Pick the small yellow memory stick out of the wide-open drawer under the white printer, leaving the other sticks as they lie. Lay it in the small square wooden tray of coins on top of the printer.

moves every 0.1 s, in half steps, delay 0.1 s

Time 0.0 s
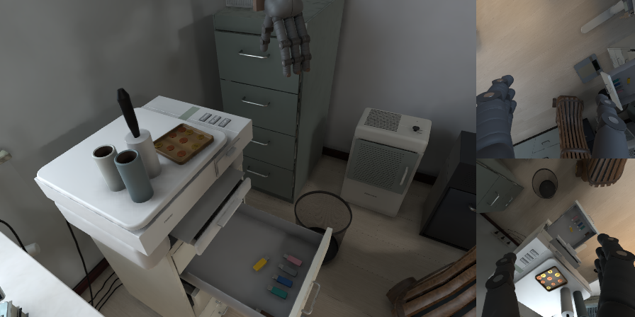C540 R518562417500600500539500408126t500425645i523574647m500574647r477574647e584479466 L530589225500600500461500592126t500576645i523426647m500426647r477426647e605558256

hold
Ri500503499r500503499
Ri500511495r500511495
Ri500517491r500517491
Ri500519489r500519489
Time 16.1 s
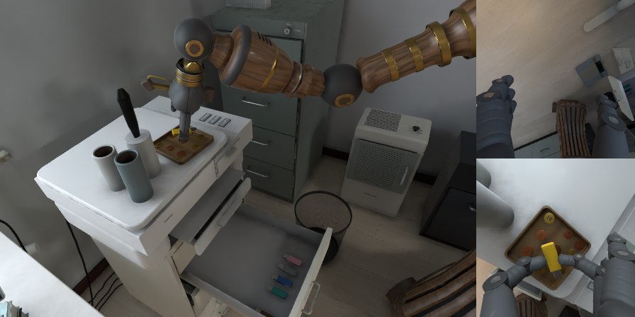C540 R457599403470595510490487599016t500478629i523586641m500511632r477583643e552580409 L529614225500600500461500592126t500576645i523426647m500426647r477426647e604583256

R503510498501500502500 L506496501
R501518494i500500499r500502498 L503498498
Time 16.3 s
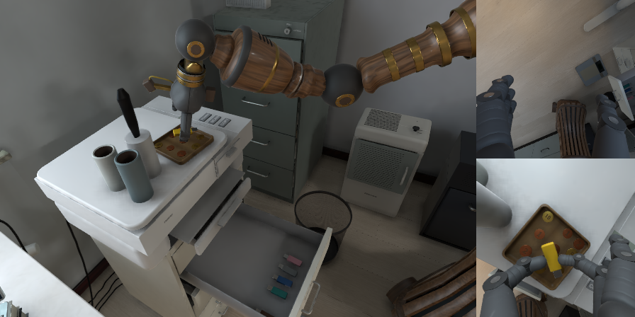C540 R458600404470595510491487599016t500478629i523588640m500511632r477586641e553580410 L530614226500600500462500592126t500576645i523426647m500426647r477426647e605583257

R497526490
R497528492
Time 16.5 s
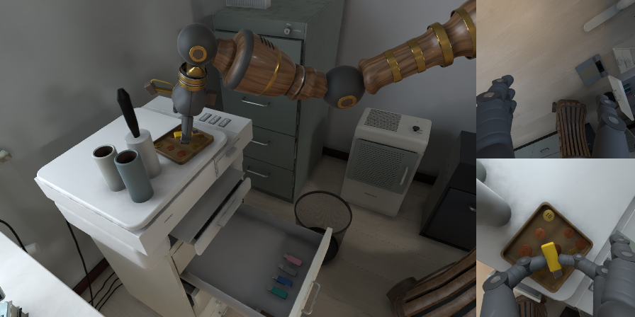C540 R458602403470595510491486599016t500478629i523588640m500511632r477586641e553581409 L530614225500600500461500592126t500576645i523426647m500426647r477426647e605583257

R500520497
R503510500
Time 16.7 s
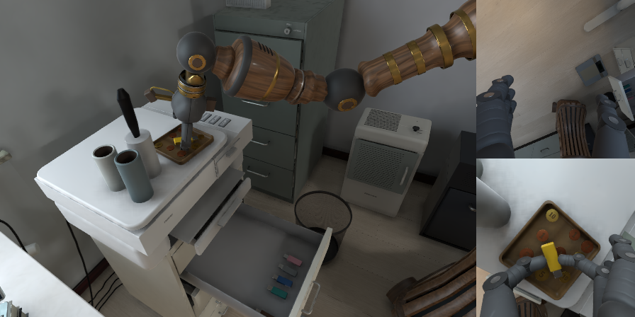C540 R457606402470595511491486599016t500478629i523587640m500511632r477587640e554582408 L530614225500600500461500592126t500576645i523426647m500426647r477426647e605583256

hold
R501500502 L500500500
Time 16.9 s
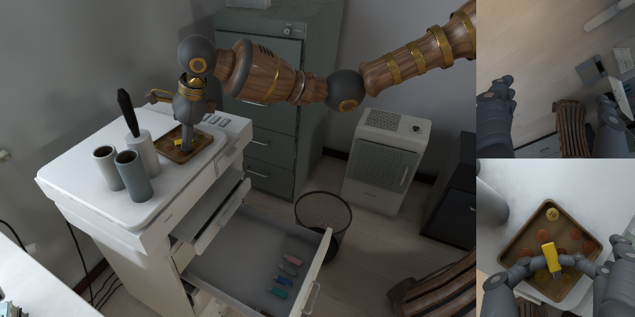C540 R458606402470595510491486599016t500478629i523588640m500511632r477587640e554583408 L530614225500600500461500592126t500576645i523426647m500426647r477426647e605583256

R501500504
hold
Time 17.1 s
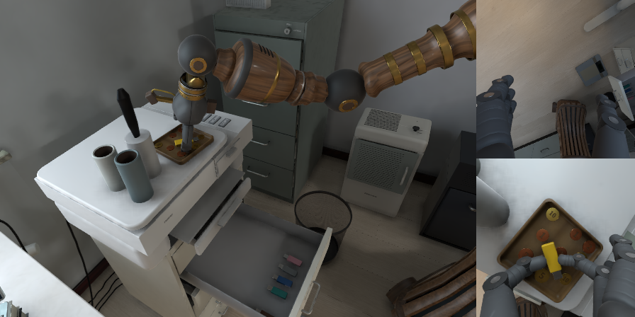C540 R458606402470595510491486599016t500478629i523588639m500511631r477587640e554583408 L530614225500600500461500592126t500576645i523426647m500426647r477426647e605583256

R501500502t500503498m500495498r500501500
Rt500501499m500498499
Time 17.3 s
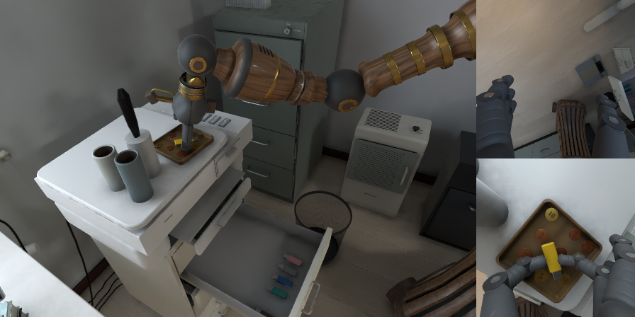C540 R457606402470595510491486599016t500478629i523588639m500511631r477587640e554583409 L530614225500600500461500592126t500576645i523426647m500426647r477426647e605583256

R503498500t500499500m500501500r500499500
R500496500t500498500m500502500r500499500 L500498500
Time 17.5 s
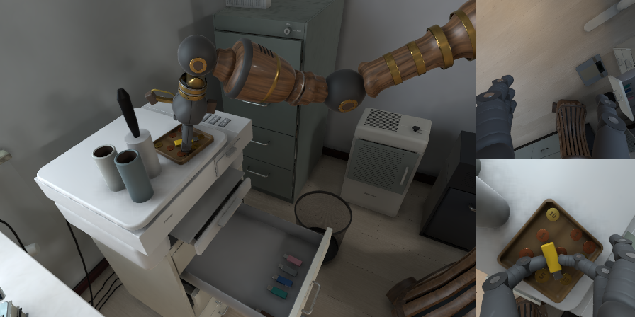C540 R458606402470595510490486599016t500477629i523588639m500511632r477588640e554583409 L530614225500600500461500592126t500576645i523426647m500426647r477426647e605583256

R500496503t500497500m500503500 L498498501
R500490503t500495500m500504500
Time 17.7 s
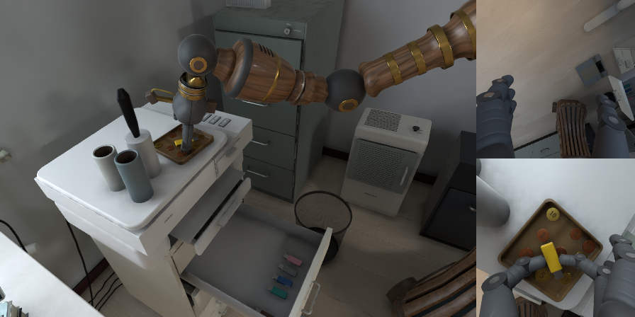C540 R458606402470595510491486599019t500476629i523588639m500513632r477587640e554583408 L530614225500600500461500592126t500576645i523426647m500426647r477426647e605583256

R501482502t500494500i500507496m500510499r500507496
R503470500t500498500i500511493r500511493
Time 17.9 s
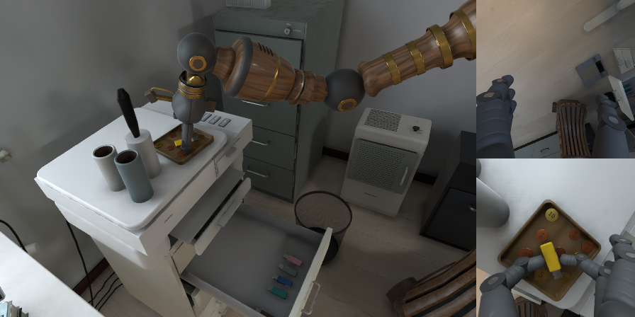C540 R458605402470595510491486599023t500474629i523588639m500515632r477587640e554582409 L530614225500600500461500592126t500576645i523426647m500426647r477426647e605583256

R506462498t500502500i500512492r500512492
R511454492t500504500i500508494r500509493 L500500500
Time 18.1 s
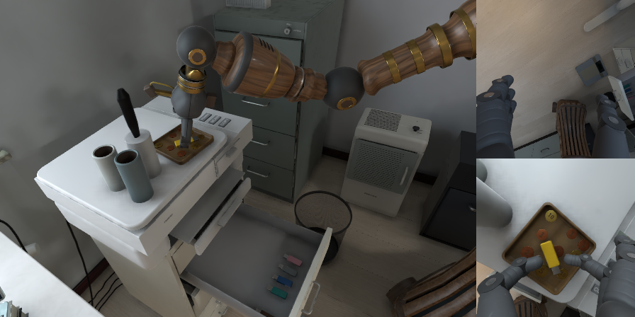C540 R458601402470595510491486599031t500472629i523595635m500521631r477594636e553581409 L530613225500600500461500592126t500576645i523426647m500426647r477426647e605583256

R516452488i500505496m500501500r500506495 L500500500
R518456487r500504497
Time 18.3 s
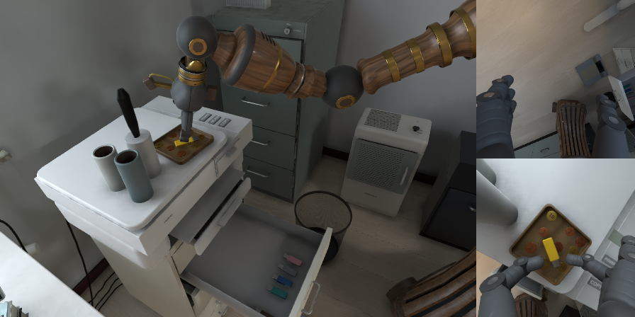C540 R459596401470595510491486599031t500474629i523600632m500523631r477599632e553580409 L530614225500600500461500592126t500576645i523426647m500426647r477426647e605583256

R516464488i500502498
R512478496
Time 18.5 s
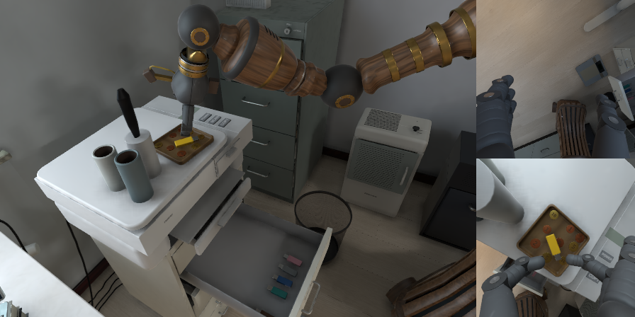C540 R461592400470595511491486599030t500475629i523602630m500523631r477602629e552580408 L529614225500600500462500592126t500576645i523426647m500426647r477426647e604583256

R506492501
R499500498502500499500
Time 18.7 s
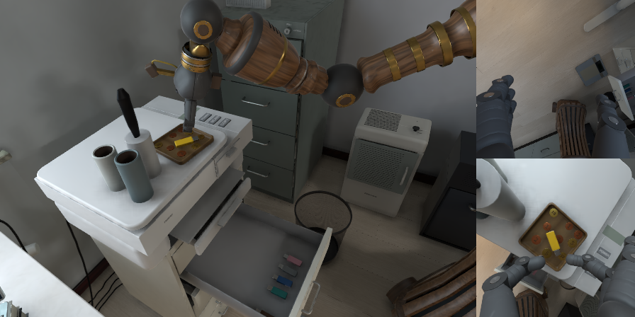C540 R462590400469595511491486599029t500476629i523602630m500523631r477603629e552579408 L530613225500600500462500592126t500576645i523426647m500426647r477426647e605583257

R497502495
hold
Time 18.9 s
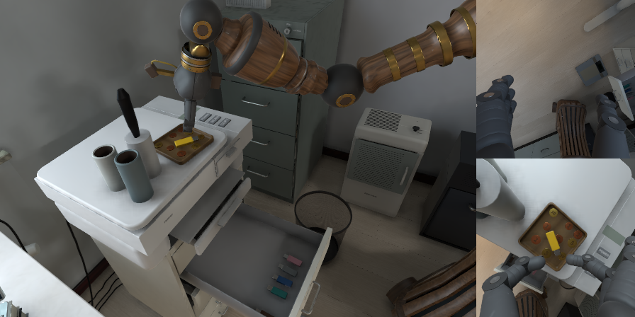C540 R462590400470595511491486599029t500476629i523602629m500523631r477603629e552579408 L530614225500600500461500592126t500576645i523426647m500426647r477426647e605583256

hold
hold
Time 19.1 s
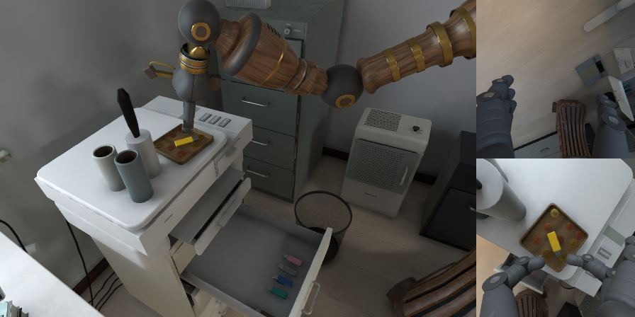C540 R462590400470595511491485598029t500476629i523602629m500523631r477603629e552579407 L530614225500600500461500592126t500576645i523426647m500426647r477426647e605583256

R501498502
hold
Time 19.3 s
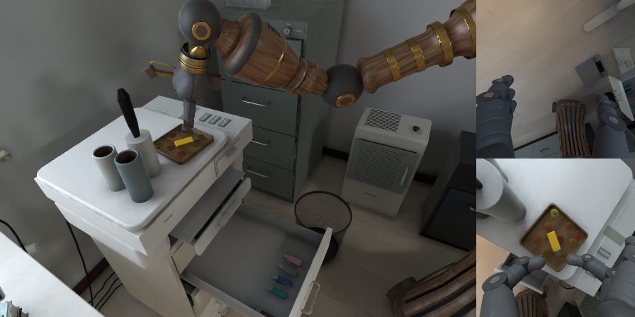C540 R462590400470595511491485599029t500476629i523602629m500523631r477603629e552579407 L530614225500600500461500592126t500576645i523426647m500426647r477426647e605583256

R501500502 L500500503
L503498500
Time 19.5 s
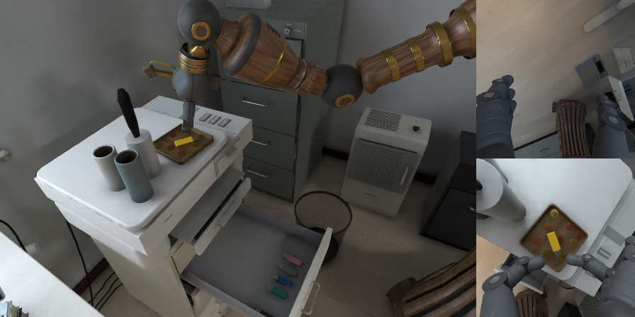C540 R462590400470595511491485599029t500476629i523602629m500523631r477603629e552579407 L529614225500600500461500592126t500576645i523426647m500426647r477426647e604583256

L503498500
hold
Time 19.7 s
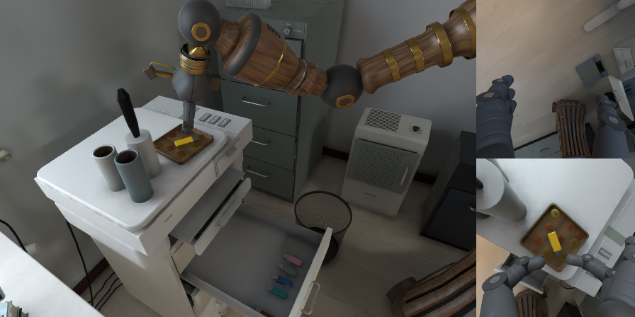C540 R462590399470595511491485598029t500476629i523602629m500523631r477603629e552579407 L530614225500600500461500592126t500576645i523426647m500426647r477426647e605583256

L497500502
R498500501
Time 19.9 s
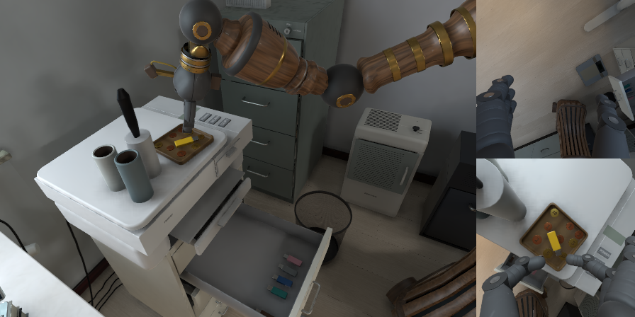C540 R462590400470595511491485599029t500476629i523602629m500523631r477603629e552579407 L530614225500600500461500592126t500576645i523426647m500426647r477426647e605583256

hold
hold
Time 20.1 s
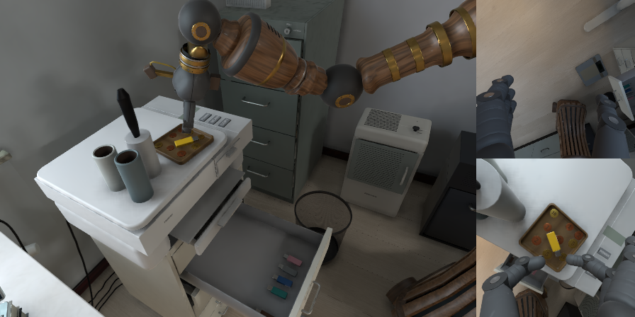C540 R462590400470595511491485599029t500476629i523602629m500523631r477603629e552579408 L530614225500600500461500592126t500576645i523426647m500426647r477426647e605583256

hold
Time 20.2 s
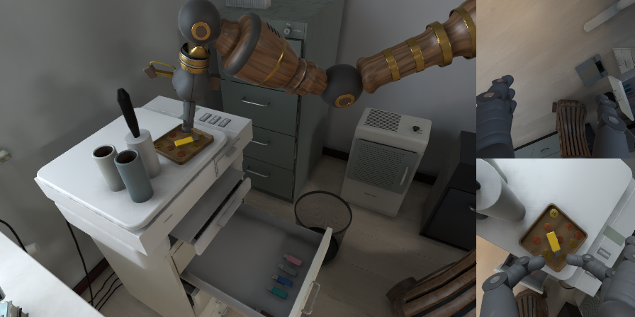C540 R462590400470595511491485599029t500476629i523602629m500523631r477603629e552579408 L530614225500600500462500592126t500576645i523426647m500426647r477426647e605583256

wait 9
L504496499
hold
R499500496
hold
hold
L503498500
hold
hold
R500500503 L500500503
hold
hold
hold
R502498499 L500498500
R501500502 L498500501
L497500502
hold
hold
R500498500
hold
R500498497
L502498499
R500498500
hold
R502500503
R504498502
L501498502
L500500497
R498500497
hold
hold
hold
hold
R501500502
hold
L501498502
R501498502
R501500502 L497500502
hold
hold
hold
hold
hold
R499500498
hold
hold
hold
hold
hold
hold
hold
hold
R503498500
hold
R501498502
R498500497
R497500495
hold
hold
hold
hold
L500500503
hold
hold
hold
hold
hold
hold
R501498502
L501498502
L498498501
R501500502
hold
hold
hold
L502500499
R500498497 L503500498
hold
hold
hold
R500500500
R501500502
L501498502
R500498500
R498500497 L500500497
hold
R502498499
hold
hold
hold
R502500503 L498500501
hold
R501498502
hold
hold
hold
hold
hold
hold
L500498503
hold
hold
hold
R500500497 L503500498
hold
hold
L500498500
hold
R501498502 L501498502
R498498497 L500500497
R497498495
hold
hold
R503500500
R503500500
hold
hold
R502498503 L501498502
hold
L498500501
R500500503
hold
L501498502
hold
hold
hold
L503500498
L503498498
L502498499
done
